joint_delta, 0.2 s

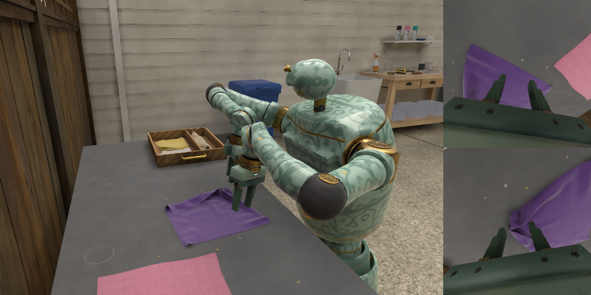R joints 130 39 -100 138 121 -96 134, 411 -123 86, 21 2 -98, 10 99 5, 46. L joints 110 33 -81 124 129 -122 69, 462 100 94, 18 0 -98, 89 43 17, 45. Torso joints 163. Base. Camera 781 855 563, -30 -89 -33, -95 32 0

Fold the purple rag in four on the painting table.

R502491507496507499485503 L480493527475515458415504
